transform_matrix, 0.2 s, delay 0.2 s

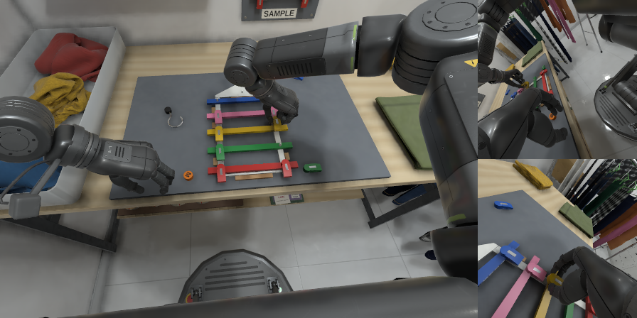R 508 -159 57, 0 0 -100, 0 -100 0, 16, tips 15 30 124, 24 61 125, 6 61 125, -10 43 56, -22 42 51. L 300 159 105, 0 0 -100, -7 100 0, 32, tips 15 -23 125, 24 -70 126, 7 -70 125, -10 -40 66, -21 -39 59. Base. Head -5 54. Camera 104 -5 521, 52 -6 -86, -9 -100 1
right matrix: 1.000 0.000 0.003 0.508 0.000 -1.000 -0.004 -0.159 0.003 0.004 -1.000 0.057; gripper: 0.016; thumb: 0.015 0.030 0.124; index: 0.024 0.061 0.125; middle: 0.006 0.061 0.125; ring: -0.010 0.043 0.056; little: -0.022 0.042 0.051
left matrix: -0.998 -0.068 -0.003 0.300 -0.068 0.998 -0.002 0.159 0.003 -0.002 -1.000 0.105; gripper: 0.032; thumb: 0.015 -0.023 0.125; index: 0.024 -0.070 0.126; middle: 0.007 -0.070 0.125; ring: -0.010 -0.040 0.066; little: -0.021 -0.039 0.059
base: 0.000 0.000 0.000
head: -0.093 0.945

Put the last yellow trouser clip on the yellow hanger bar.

right matrix: 1.000 -0.009 0.002 0.504 -0.009 -1.000 -0.009 -0.160 0.002 0.009 -1.000 0.055; gripper: 0.001; thumb: 0.016 0.040 0.121; index: 0.023 0.056 0.124; middle: 0.006 0.056 0.123; ring: -0.010 0.042 0.056; little: -0.021 0.041 0.051
left matrix: -0.998 -0.068 -0.003 0.300 -0.068 0.998 -0.001 0.159 0.003 -0.001 -1.000 0.105; middle: 0.007 -0.071 0.126; ring: -0.010 -0.041 0.065
head: -0.093 0.944
